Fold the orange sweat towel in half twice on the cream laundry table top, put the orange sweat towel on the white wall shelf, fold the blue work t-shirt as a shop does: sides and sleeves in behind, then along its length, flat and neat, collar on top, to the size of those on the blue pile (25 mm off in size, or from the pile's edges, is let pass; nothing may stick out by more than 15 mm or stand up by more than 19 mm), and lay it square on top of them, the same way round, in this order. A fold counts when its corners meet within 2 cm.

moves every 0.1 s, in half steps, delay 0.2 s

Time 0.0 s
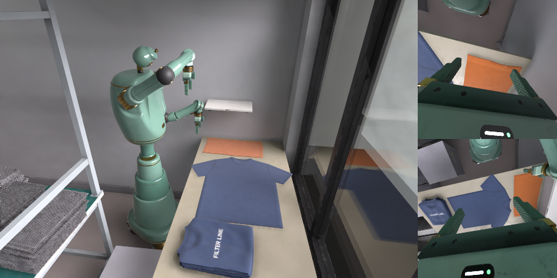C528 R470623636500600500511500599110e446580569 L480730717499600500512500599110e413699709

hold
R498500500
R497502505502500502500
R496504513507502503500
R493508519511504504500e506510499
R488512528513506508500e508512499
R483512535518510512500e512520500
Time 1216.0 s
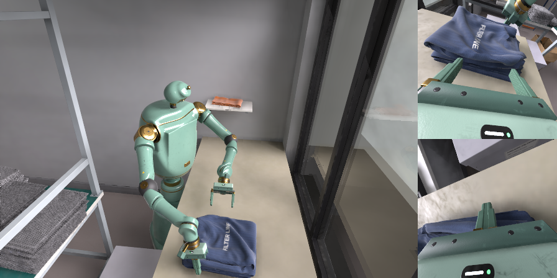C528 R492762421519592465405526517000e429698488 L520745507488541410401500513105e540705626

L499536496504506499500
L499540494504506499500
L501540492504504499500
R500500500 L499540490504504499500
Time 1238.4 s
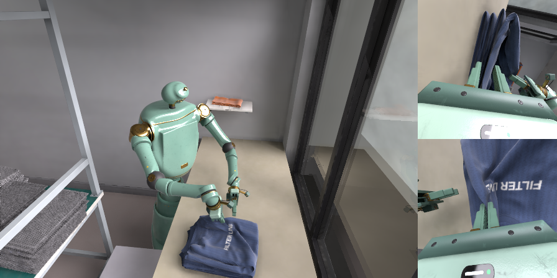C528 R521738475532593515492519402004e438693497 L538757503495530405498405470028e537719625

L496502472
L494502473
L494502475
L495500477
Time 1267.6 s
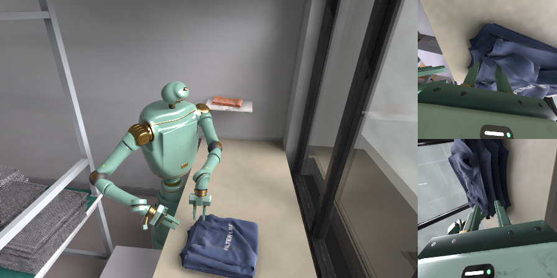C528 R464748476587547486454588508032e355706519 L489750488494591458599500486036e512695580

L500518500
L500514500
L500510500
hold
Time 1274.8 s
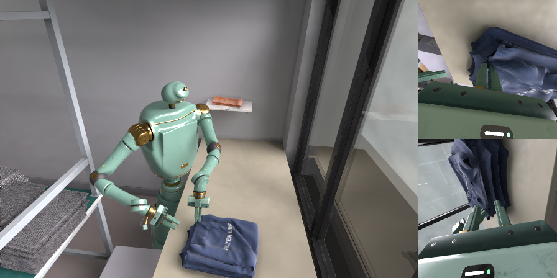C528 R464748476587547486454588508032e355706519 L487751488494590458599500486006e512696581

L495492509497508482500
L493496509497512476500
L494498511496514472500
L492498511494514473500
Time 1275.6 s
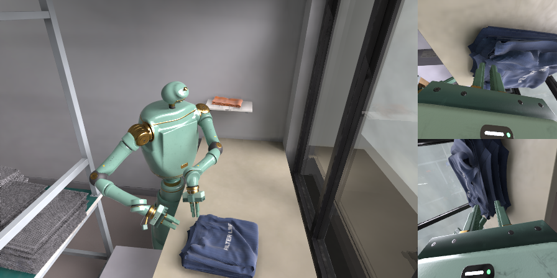C528 R464748476587547486454588508032e355706519 L485748492515586452591469473013e513697582

L490500512494512473500
L490500512494512473503
L492498511496514472500
L491500509496514472500
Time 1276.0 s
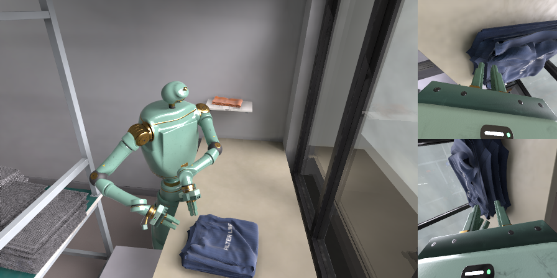C528 R464748476587547486454588508032e355706519 L482748495527580446580450466019e512697581

L495500507496512472500
L497500505494512473500
L498502502494514473500
L498506502496514472500
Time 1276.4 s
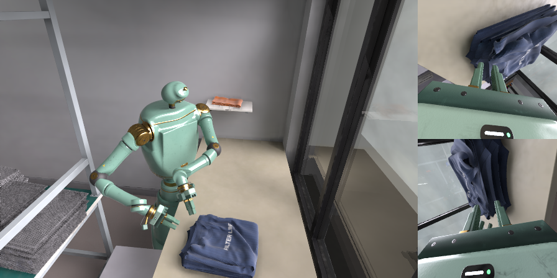C528 R464748476587547486454588508032e355706519 L481748496538571440564433461019e510698581

L498510502496512472500
L498512500494512473500
L500514500495512477500
L500512500495510479500e489518508
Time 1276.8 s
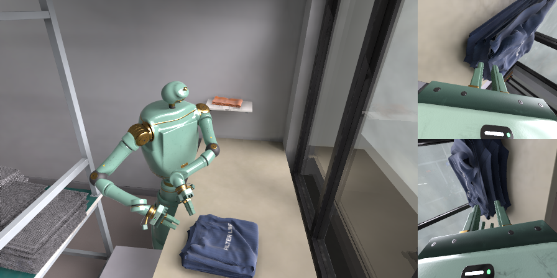C528 R464748476587547486454588508032e355706519 L481750497545560433544420459019e507699581

L500510500498508484500e489522510
L500508500499506490500e493518509
L500504500499502494500e497508505
L500500502
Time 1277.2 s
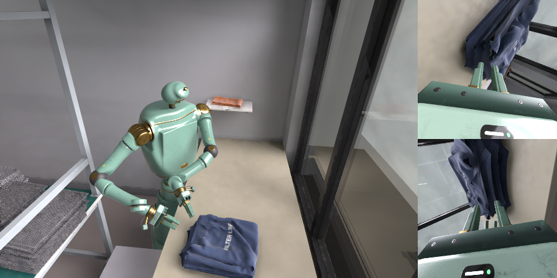C528 R464748476587547486454588508032e355706519 L481752496548551429530414458019e505702583

hold
hold
hold
hold
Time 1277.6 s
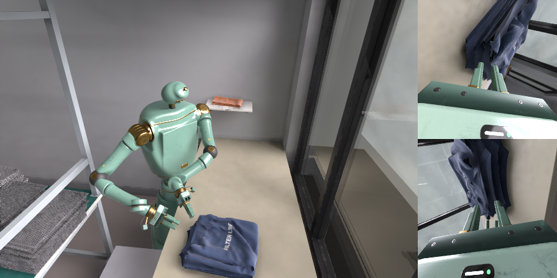C528 R464748476587547486454588508032e355706519 L481753496548550428528413458019e505703583

hold
L502500500
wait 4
L502500498
L503500495
L503500493
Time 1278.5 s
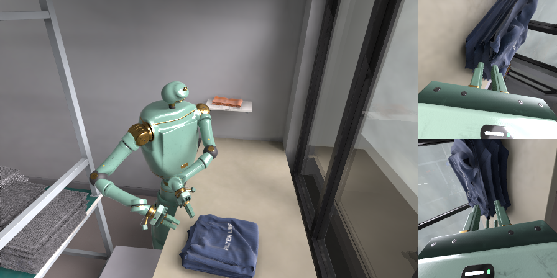C528 R464748476587547486454588508032e355706519 L481753496548550428528414458019e505702582

L503500492
L503500490
L504500489
L507502491
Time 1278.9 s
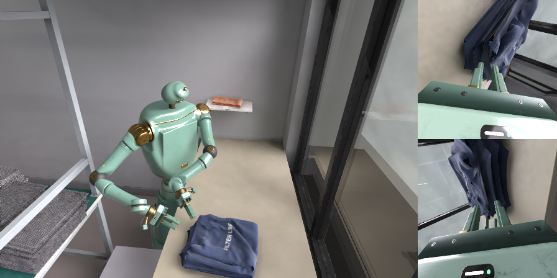C528 R464748476587547486454588508032e355706519 L482753494548550428528413458019e504702582

L505500491
L505500491
L504500489e495508505
L504500489e493516509
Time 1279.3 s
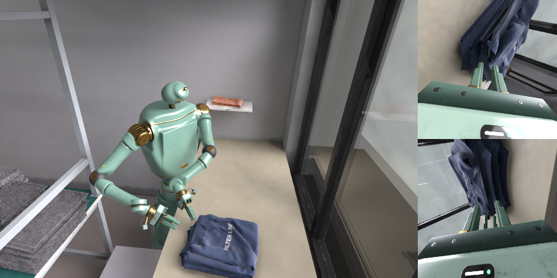C528 R464748476587547486454588508032e355706519 L483753492549550428528413458019e503701581

L505500491e493516509
L507500491e493514509
L506500489e491512507
L505500491e493512507
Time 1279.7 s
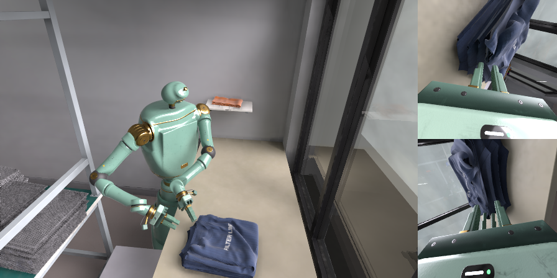C528 R463748476587547486454588508032e355706519 L484753490548550428528414458019e501704583

Le497508505
hold
hold
hold
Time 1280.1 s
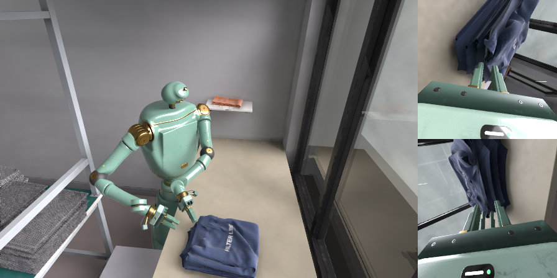C528 R463748476587547486454588508032e355706519 L484753489548550428528414458019e500706584

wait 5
L502500500498500500494
hold
hold
hold
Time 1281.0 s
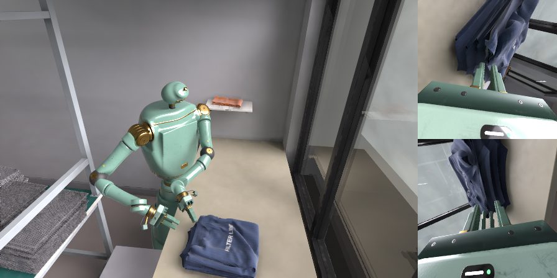C528 R464748476587547486454588508032e355707519 L485754488549550428528413459013e500706584

hold
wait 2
L500500500500502500487
hold
hold
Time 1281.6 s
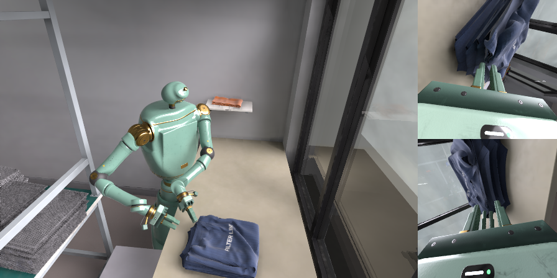C528 R464748476587547486454588508032e355706519 L485754488548550428528413459013e501706584

hold
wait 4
R504498501 L499496504500498500510
R510498501500500500497 L499490506502498500509
R516500502 L497486507
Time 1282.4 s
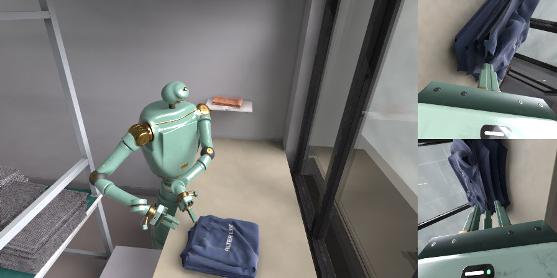C528 R464748476587547486454588508032e355707519 L485753489548550428528413459009e501706584

R523500503500500500497 L497482508500500500506
R527500502 L496482515
R529500502500500500497 L495480519500500500506
R529502504 L495480521
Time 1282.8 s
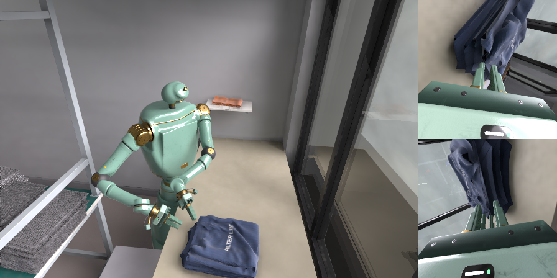C528 R469748476587547486454588508026e358709518 L484750491548550428528414458014e503707585

R527502502 L495482523500500498506
R527502502 L492482525
R527502502500500500496 L492484525500498500505
R525502502 L492486525
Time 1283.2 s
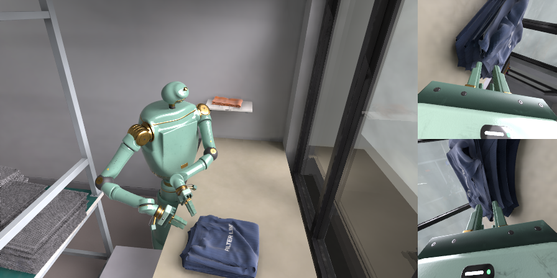C528 R475749477587547486454588508023e363713517 L483746496548550428528413458026e506709587

R520502501 L493490523500500500500
R514502500 L495494519
R508502501 L494494515
R504500501
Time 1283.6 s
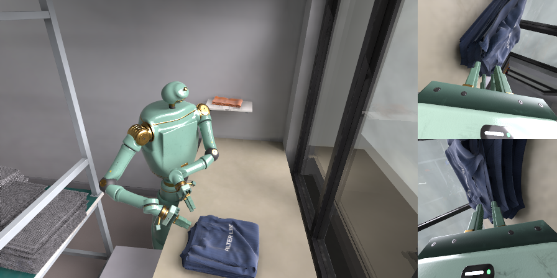C528 R479750477587547486454588508019e367716517 L481744500548550428528414458031e508712590

L500498502500500500503
hold
L500500500
hold
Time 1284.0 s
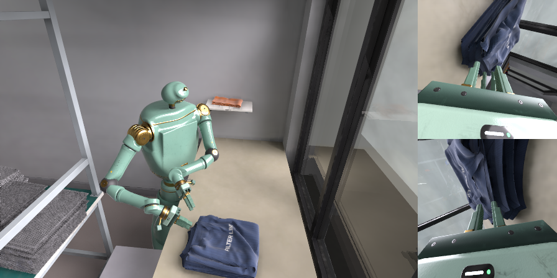C528 R480750477587547486454588508019e368716517 L481743501548550428528414458034e508712590

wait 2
R502498500500498500500
R506496497502496500500
R512496496504494501500
R516494496506490501500
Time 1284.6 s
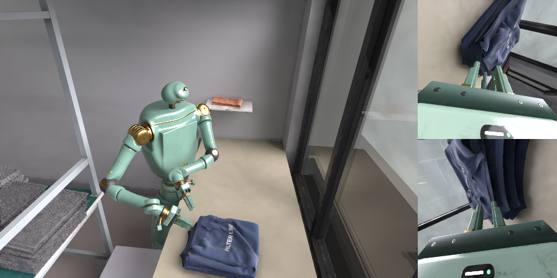C528 R481750477587547488453588508019e368715516 L481743501548550428528414458034e508712590

R518494495507488503500
R520496495508488503500
R520496495508488503500
R520496497508486501500
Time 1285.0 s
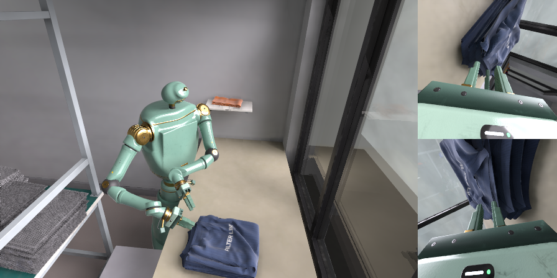C528 R484749476587549497451587509019e373714511 L481743501548550428528414458034e508712590

R520496499508486501500
R520498499507486503503
R518498499507488503500
R518498501508488503500
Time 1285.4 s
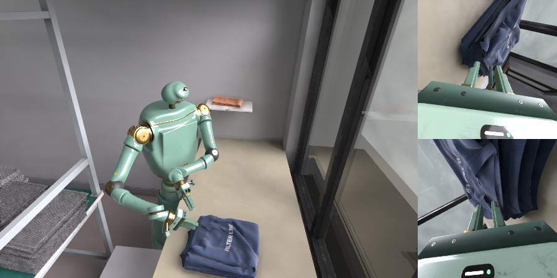C528 R489749475586550509449586509021e380714508 L481743501548550428528414458034e508712590

R518500501
R520504501502496500500
R521508503
R519508503
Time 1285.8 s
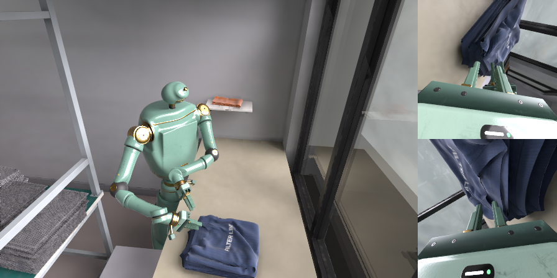C528 R493749475585550517448585510022e386715506 L481743501548550428528414458034e508712590

R519510505
R521508505
R521506505
R519504505
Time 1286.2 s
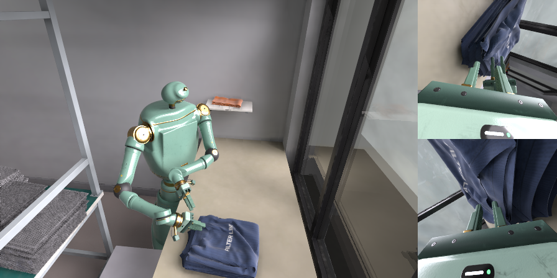C528 R498751476585550517448585509022e391717506 L481743501548550428528414458034e508712590

R519500503
R517500504
R512500502
R508500503
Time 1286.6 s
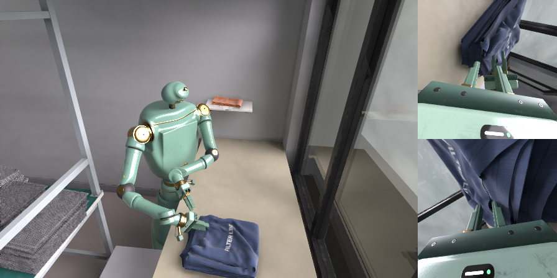C528 R502752477585550517448585509022e394718506 L481743501548550428528414458034e508712590

hold
hold
hold
hold
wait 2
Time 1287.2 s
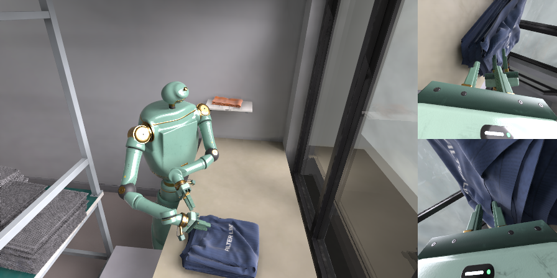C528 R503752477585550517448585509022e395718506 L481743501548550428528414458034e508712590

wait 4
R498500502500500500492
R498502502500500500486
R498502500
R498502502500500500495
R498502502
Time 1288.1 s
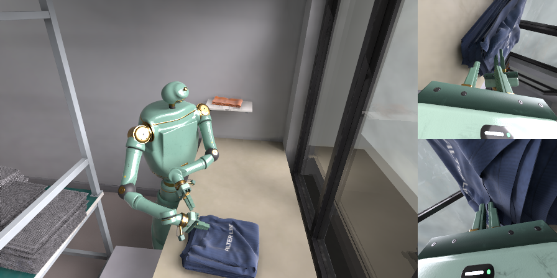C528 R503752477585550517448585509007e395718507 L481743501548550428528414458034e508712590

R496502503
R498502502
hold
hold
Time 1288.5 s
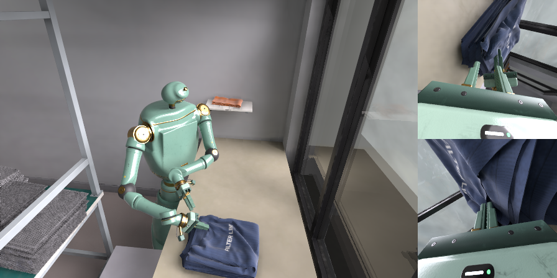C528 R502753477585550517448585509002e395718507 L481743501548550428528414458034e508712590

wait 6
R498494500
R496490501
R496484501
R494478499
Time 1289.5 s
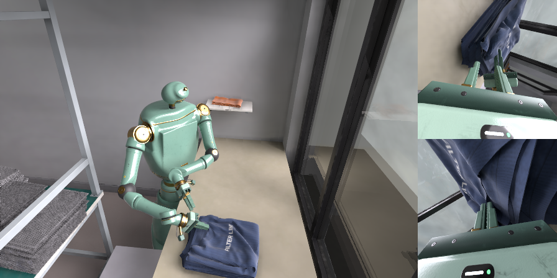C528 R502752477585550517448585509002e394718507 L481743501548550428528414458034e508712590

R492474499
R492472499
R492470497
R492468497500500498500
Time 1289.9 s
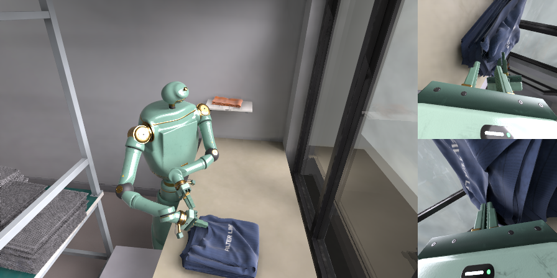C528 R500747477585550516448585509002e392716505 L481743501548550428528414458034e508712590

R492468497499500496500
R491470495499500494500
R491470493499500494500
R489470494499500494500
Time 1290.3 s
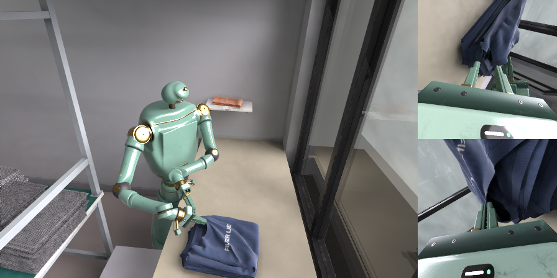C528 R499741476586548516450586509002e389714504 L481743501548550428528414458034e508712590

R491472495
R493476495499500496500
R493482495499500496500
R495488497
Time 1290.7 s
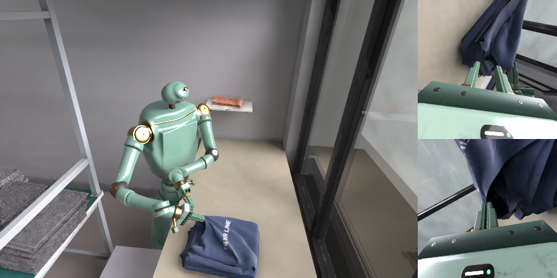C528 R497735475588546516453588509002e387712503 L481743501548550428528414458034e508712590

R498492498
hold
hold
hold
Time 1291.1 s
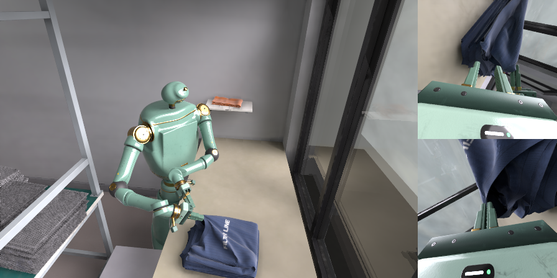C528 R496733474588545516453588508002e386711503 L481743501548550428528414458034e508712590

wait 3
R498494502500500498500
R498488502
R496482503499500496500
R497476505499500496500
R497472505499500494500
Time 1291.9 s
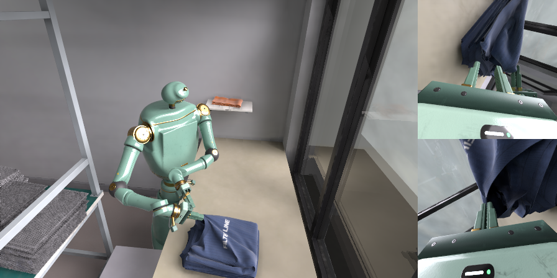C528 R496732474588544515454589508002e385711503 L481743501548550428528414458034e508712590

R495470505499500494500
R495472505499498494500
R497474507
R497480505499500496500
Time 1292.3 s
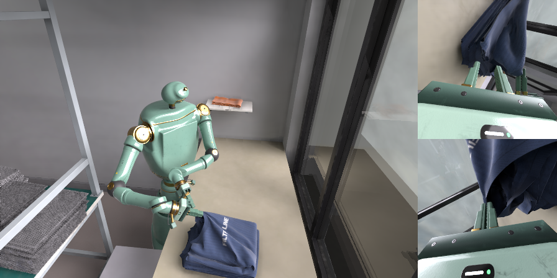C528 R495726475590541515458590508002e383710502 L481743501548550428528414458034e508712590

R498484502
R498492502
hold
hold
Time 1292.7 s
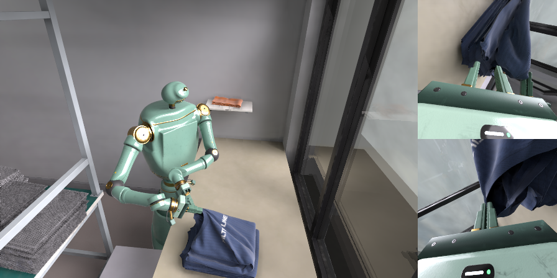C528 R495722475591539515460591507002e382709502 L481743501548550428528414458034e508712590

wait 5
L500498502496498503500
L500496500495498507500
L498496500492496511500e507498503
L498494500488494516503
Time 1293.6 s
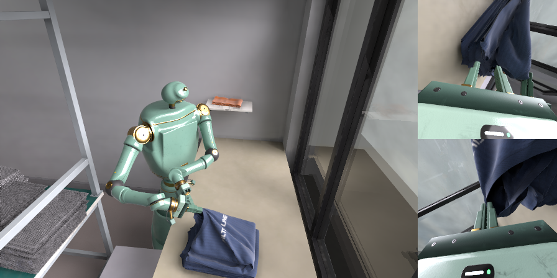C528 R495722475591539515460591507002e382709502 L481743501548550428530413460034e508712591

L498492498485494520500
L498492498483494523500
L499492496481492523500
L499492496481492523500
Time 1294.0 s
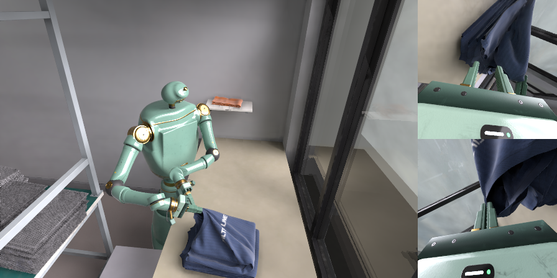C528 R495722475591539515460591507002e382709502 L481742501545549425542415469037e509713592

L499492496483494523500
L499492496483494523503
L499492494481492523500e507504507
L499492494481492523505
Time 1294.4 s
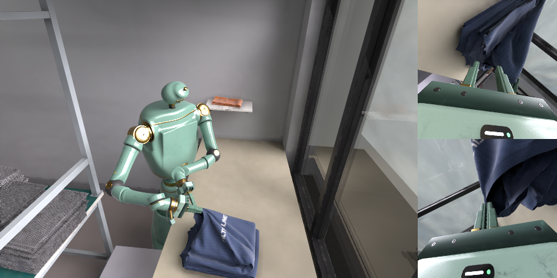C528 R495722475591539515460591507002e382709502 L481740500540547421558421483037e510715594

L499490494483494523500
L499492494483494525500
L501490492481494523500
L501490492481492523503
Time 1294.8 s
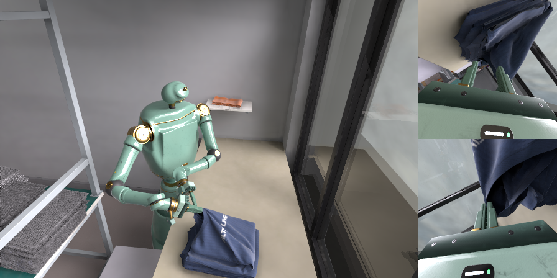C528 R495722475591539515460591507002e382709502 L480739498537543418572431497042e511717596

L501492492483492523500
L503492492483494523500
L503490490481494523500e503502504
L501492490481492523503e500502502
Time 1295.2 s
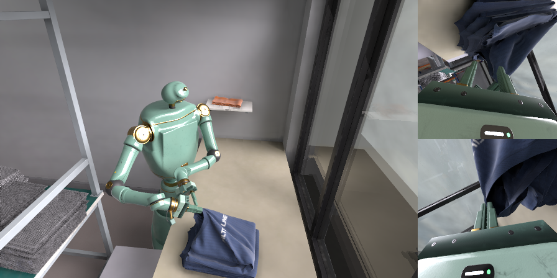C528 R495722475591539515460591507002e382709502 L481737496535538414583445509045e511718598

L501492490483492523500
L503490490483494523500
L503490490483494523500
L504490487483492523500
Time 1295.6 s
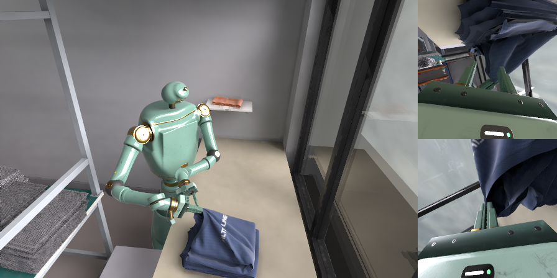C528 R495722475591539515460591507002e382709502 L481735494533532411590463521048e510719598

L504490483483492523500
L505490479483494521500
L510490474483494521500
L513490468485494520500e494488485
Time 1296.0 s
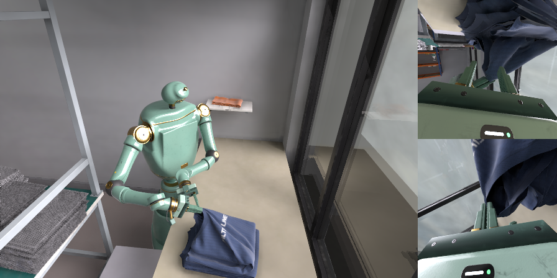C528 R495722475591539515460591507002e382709502 L482733490533527410594482529048e507720598

L513494466488496516500e493482481
L511496466492498511500e491482481
L512500470495498505500e491484481
L512502470
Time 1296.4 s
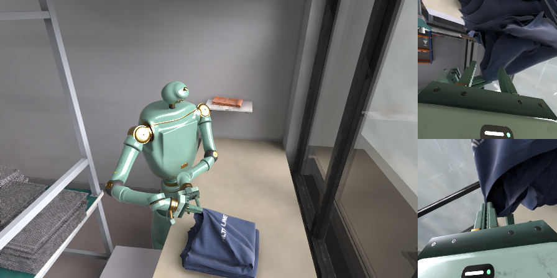C528 R495722475591539515460591507002e382709502 L485732483534522408594498534048e505717594

L510506472500500500500
L509506477
L508506485
L504502489
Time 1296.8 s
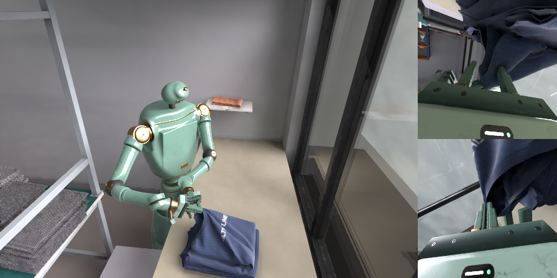C528 R495722475591539515460591507002e382709502 L488733476534521408594500535048e503713590

hold
L500500500
hold
hold
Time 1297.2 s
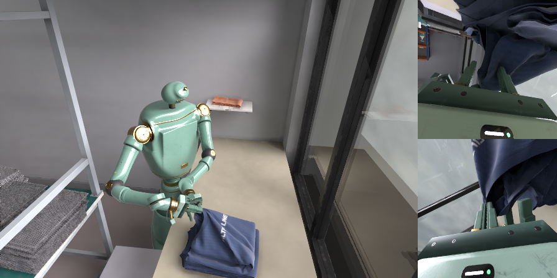C528 R495722475591539515460591507002e382709502 L488734474534521408594500534048e502712589

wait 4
L500500500500500500492
hold
hold
hold
